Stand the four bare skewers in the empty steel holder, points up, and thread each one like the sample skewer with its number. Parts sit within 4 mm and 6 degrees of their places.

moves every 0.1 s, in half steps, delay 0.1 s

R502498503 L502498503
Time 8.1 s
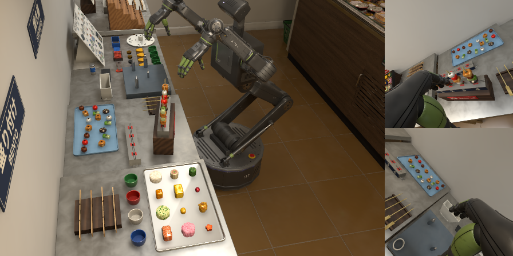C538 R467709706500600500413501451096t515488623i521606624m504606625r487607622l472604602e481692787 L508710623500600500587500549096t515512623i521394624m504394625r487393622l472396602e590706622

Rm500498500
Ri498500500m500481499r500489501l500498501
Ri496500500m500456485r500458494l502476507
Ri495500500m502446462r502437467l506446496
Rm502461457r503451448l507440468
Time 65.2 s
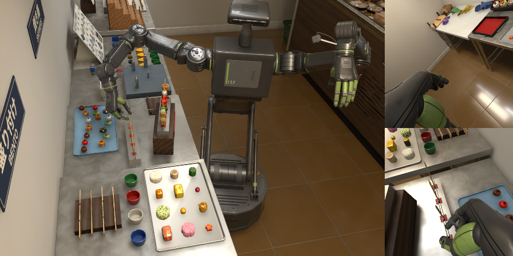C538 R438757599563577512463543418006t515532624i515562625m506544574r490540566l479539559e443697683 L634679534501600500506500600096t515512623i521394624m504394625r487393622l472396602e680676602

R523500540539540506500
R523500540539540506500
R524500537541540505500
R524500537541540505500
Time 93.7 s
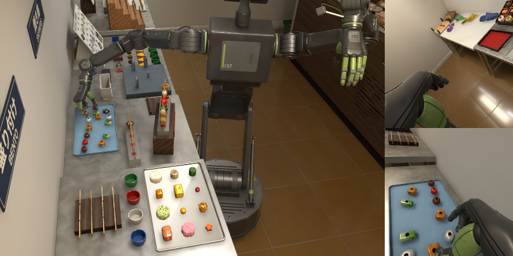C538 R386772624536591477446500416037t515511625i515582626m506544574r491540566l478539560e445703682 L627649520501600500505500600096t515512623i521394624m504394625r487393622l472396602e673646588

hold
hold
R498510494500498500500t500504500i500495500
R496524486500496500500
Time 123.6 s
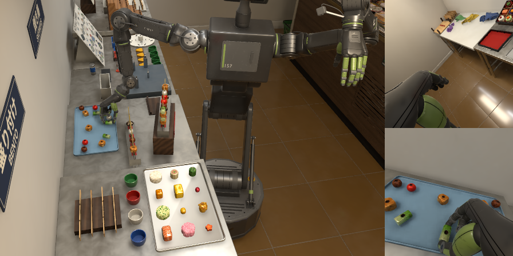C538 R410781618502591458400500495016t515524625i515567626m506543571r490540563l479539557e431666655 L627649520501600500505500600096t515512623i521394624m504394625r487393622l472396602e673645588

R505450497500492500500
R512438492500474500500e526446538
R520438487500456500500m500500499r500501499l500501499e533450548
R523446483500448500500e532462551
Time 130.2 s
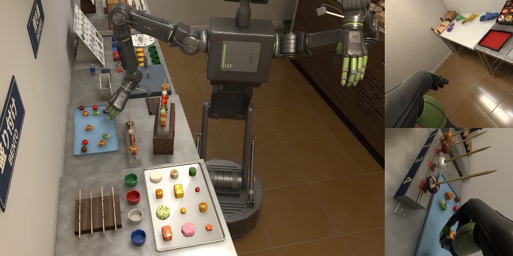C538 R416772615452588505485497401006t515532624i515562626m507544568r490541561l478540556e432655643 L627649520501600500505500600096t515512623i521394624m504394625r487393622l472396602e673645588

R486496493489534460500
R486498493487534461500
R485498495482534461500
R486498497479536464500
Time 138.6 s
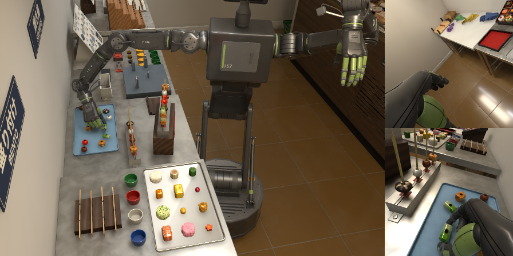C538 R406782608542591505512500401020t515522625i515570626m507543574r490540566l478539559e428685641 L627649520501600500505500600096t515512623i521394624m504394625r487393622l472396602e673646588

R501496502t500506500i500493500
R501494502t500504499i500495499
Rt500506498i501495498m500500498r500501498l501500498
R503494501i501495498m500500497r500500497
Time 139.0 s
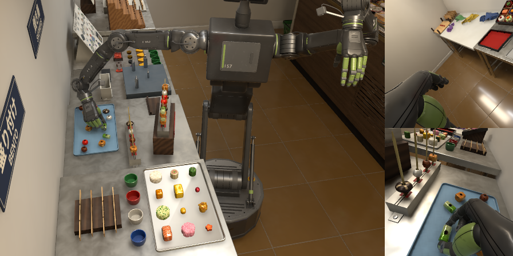C538 R405782609542591505512500401017t515523625i515567626m507543574r490540566l479539559e428685641 L627649520501600500505500600096t515512623i521394624m504394625r487393622l472396602e673646588

R503494501t501505499m500500497r500500497l501500497
R501488502m500500497r500500497
R503472501
R507452500t500505499m500500498r500501498l500501499
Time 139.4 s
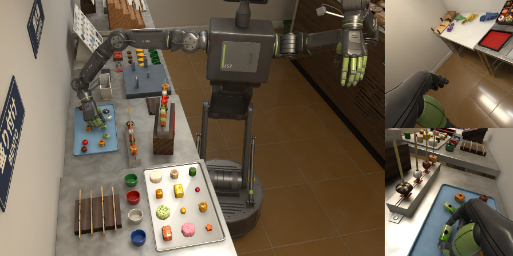C538 R405780609542591506512500401017t515523624i515567625m507544570r490540562l479539556e428684642 L627649520501600500505500600096t515512623i521394624m504394625r487393622l472396602e673646588

R519432497
R536422493500498500500e511420536
R550420489500496500500
R559422488500494500500
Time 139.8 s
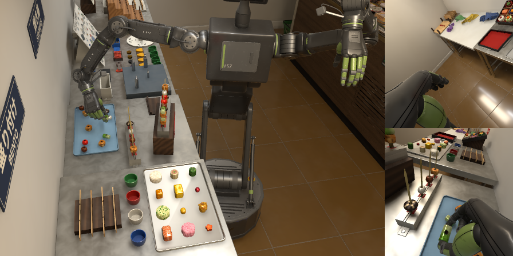C538 R411766607542591506513500401017t515523624i515567625m507544568r490541561l479540555e429670646 L627649520501600500505500600096t515512623i521394624m504394625r487393622l472396602e673646588

R561422487499494498500
R561422485499494498500
R561422485500494500500
R560424486500494500500
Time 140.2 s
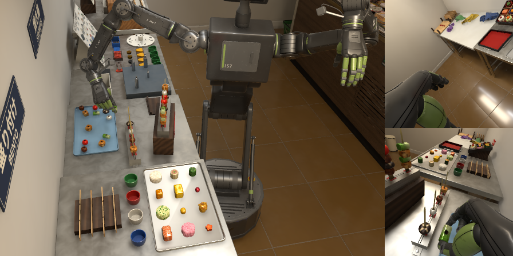C538 R423750604541591508518500402017t515523624i515567625m507544568r490541561l479540555e434654652 L627649520501600500505500600096t515512623i521394624m504394625r487393622l472396602e673646588

R550436489499494498500
R538454492499496498500
R521474496
hold
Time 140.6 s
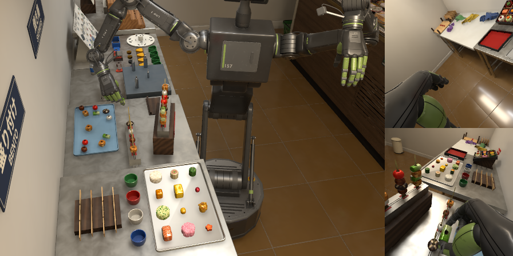C538 R433738602541591509521500402017t515523624i515567625m507544568r490541561l479540555e441642655 L627649520501600500505500600096t515512623i521394624m504394625r487393622l472396602e673646588

hold
hold
hold
hold
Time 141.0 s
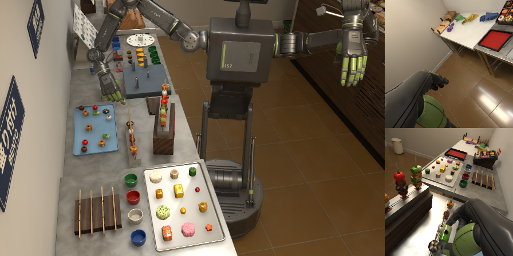C538 R433738602541591509521500402017t515523624i515567625m507544568r490541561l479540555e441641655 L627649520501600500505500600096t515512623i521394624m504394625r487393622l472396602e673646588

R522502500500498500500
R537508502500496500500
R530512502
R511514502
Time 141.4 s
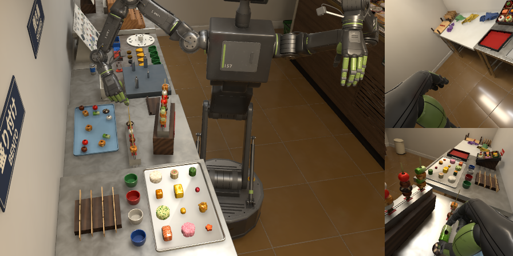C538 R437740602541590510523500403017t515523624i515567625m507544568r490541561l479540555e441640655 L627649520501600500505500600096t515512623i521394624m504394625r487393622l472396602e673646588

R503522501
R500532500
R501546502
R501560502
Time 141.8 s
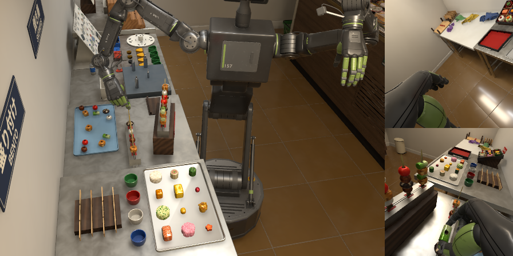C538 R438746602541590510523500403017t515523624i515567625m507544568r490541561l479540555e439643655 L627649520501600500505500600096t515512623i521394624m504394625r487393622l472396602e673646588

R501576502
R500582500
R501568502
R501544502
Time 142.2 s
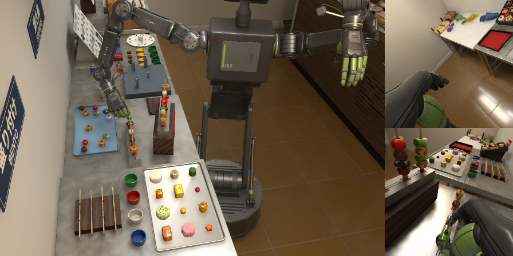C538 R438762602542590510523500403017t515523624i515567625m507544568r490541561l479540555e434655652 L627649520501600500505500600096t515512623i521394624m504394625r487393622l472396602e673646588

R501520502
hold
hold
hold
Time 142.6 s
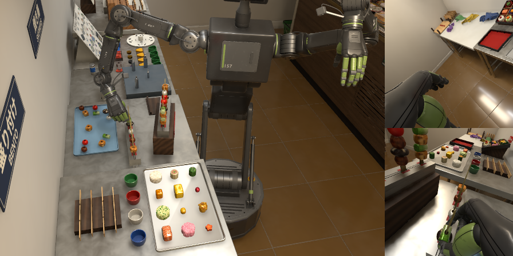C538 R438766602541590510523500403017t515523624i515567625m507544568r490541561l479540555e432660650 L627649520501600500505500600096t515512623i521394624m504394625r487393622l472396602e673646588

Rt500504499i500496499
R503500501t500501500i500499500
R503498501t500499500i500501500
R498494501t500497500i500503500
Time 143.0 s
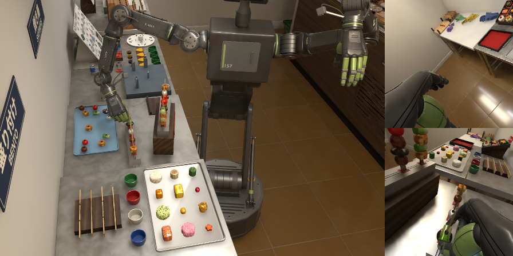C538 R438767602541591510523500403018t515523624i515567626m507544568r490541561l479540555e432660650 L627649520501600500505500600096t515512623i521394624m504394625r487393622l472396602e673646588

R482484497t500495500i500505500
R462478496t500485500i500517500m500500502r500500502l500500502
R444478509500506500500t500489500i500515500m500499503
R436484529500514500500i500509500m499500505r500500503
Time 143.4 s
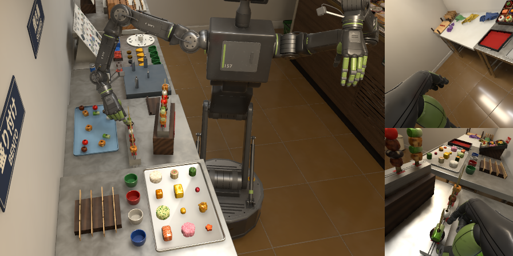C538 R432763601541591510522500403034t515513625i515579626m507544569r490541562l479540556e432659650 L627649520501600500505500600096t515512623i521394624m504394625r487393622l472396602e673646588

R440498558500520500500l500500502e503504519
R448512578500526500500r500500502
R455518586500528500500m500500501r500500502
R456518587500528500500l500499501
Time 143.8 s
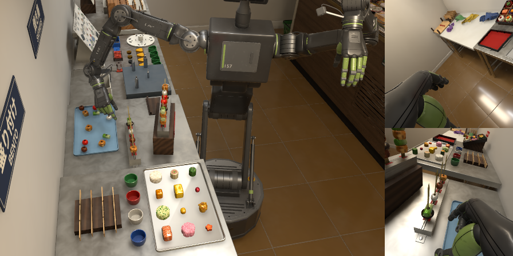C538 R419764614543590503506500400040t515509624i515584626m506544574r490541565l478540559e432660653 L627649520501600500505500600096t515512623i521394624m504394625r487393622l472396602e673646588

R456520587500528500500
R456520587500528500500l501499501
R455520586501528502500
R458520584501528502500
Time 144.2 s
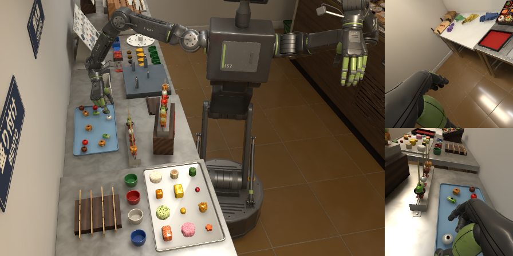C538 R409769632542590493485500401040t515509624i515584626m506543574r490541566l479539560e431665655 L627649520501600500505500600096t515512623i521394624m504394625r487393622l472396602e673646588

R466516569500524500500
R476512551500516500500e492540477
R488504529501508502500e493526481
hold
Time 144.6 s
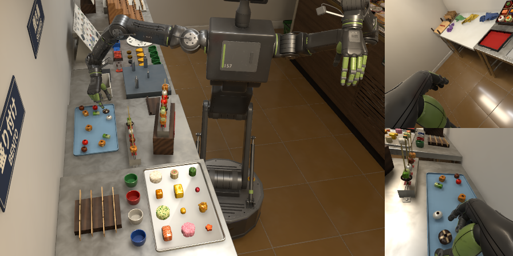C538 R402772645541590487470500405040t515509624i515584626m506543574r490541566l479539560e429674652 L627648520501600500505500600096t515512623i521394624m504394625r487393622l472396602e673646588

hold
hold
R500510493510500496500t500506500i500496500
R499522484517500494500t500502500i501500500
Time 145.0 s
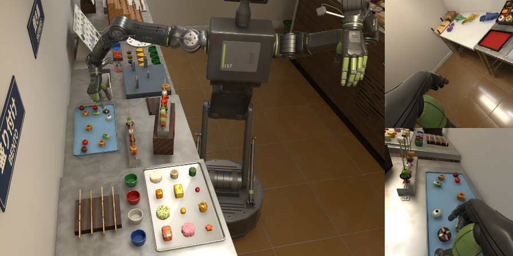C538 R402773645540591488470501405039t515509624i515584626m506543574r490541566l479539560e429675651 L627649520501600500505500600096t515512623i521394624m504394625r487393622l472396602e673646588

R498526482518500495500t500504500i500497500m500500498r500500498l500501498e495510482
R497522488512500497500t500504500i500496500m500500501r500499500l500501500e496514483
R501522494m500500501e498520485
R502520499t500504500i500495500r500500501l500500501e499526484
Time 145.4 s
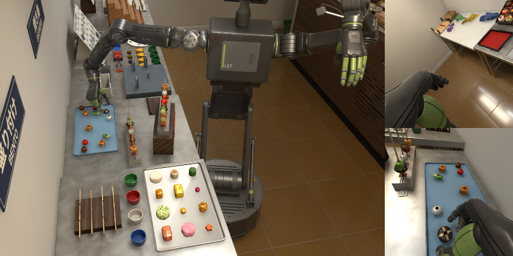C538 R401778642544590498470512405032t515515624i515579626m506543574r490540565l479540559e428677648 L627649520501600500505500600096t515512623i521394624m504394625r487393622l472396602e673646588

R503518501t500504500i500496500e498524485
R503514501i500495499m500500499l500500499e498518489
Ri500498500m500501500l500499500
hold
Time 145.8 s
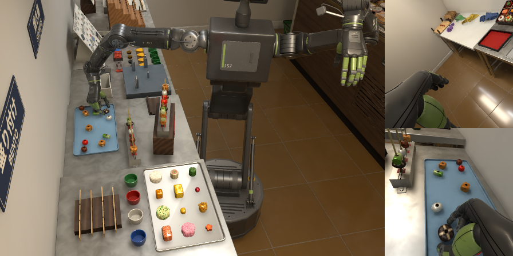C538 R401782642544590497470512405025t515519624i515574625m506543574r490540566l479540559e428682645 L627648520501600500505500600096t515512623i521394624m504394625r487393622l472396602e673645588

hold
hold
R504502502488500503500t500505500i500494500
R505504504478500507500m500499500
R503502505483500506500t500505500i500493500
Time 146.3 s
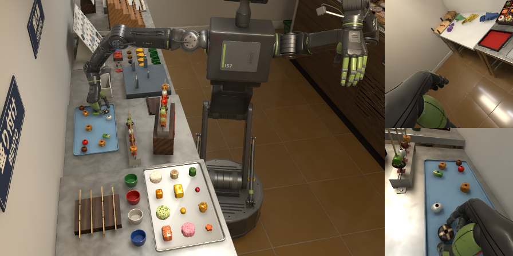C538 R401782642543590494470508405024t515520624i515573626m506544574r490540566l478539560e428684645 L627649520501600500505500600096t515512623i521394624m504394625r487393622l472396602e673645588

Rt500504500i500493500
R501498502498500501500t500502500i500495499
Rt500504499i500494498m500500498r500500498l501501498
Rm500500497r500500497
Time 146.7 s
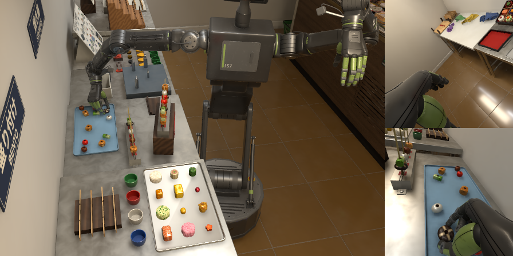C538 R401783642540591487469500405018t515523625i515569626m506543574r490540566l478539560e428688644 L627649520501600500505500600096t515512623i521394624m504394625r487393622l472396602e673645588

Ri500496499m500500497r500500497l501500497
Rt500504499m500500497r500500497l500500498
hold
hold
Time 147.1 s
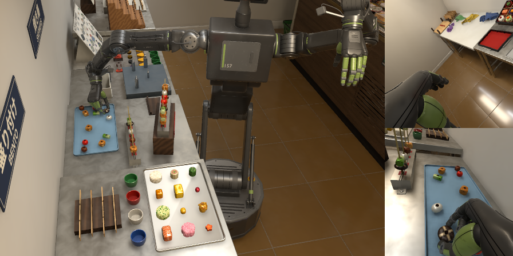C538 R401783643540591487469500405018t515523624i515568625m506543571r490540562l479539557e428688644 L627649520501600500505500600096t515512623i521394624m504394625r487393622l472396602e673645588

R503496501m500501498r500501499l500501499
R503494501
R502488499
R502468499
